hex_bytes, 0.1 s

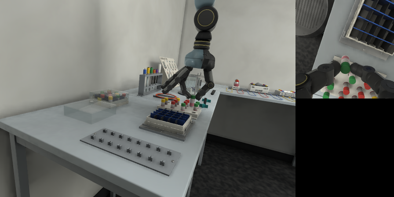R 199 122 648, 0 100 1, -99 0 12, 15, tips 0 -19 175, 30 118 163, 0 19 176, -30 127 155. Camera 235, 2 23 97, 100 -9 0

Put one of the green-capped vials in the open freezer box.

91D8427EB7FF8008F8FFD800800800800800800800800800800800800
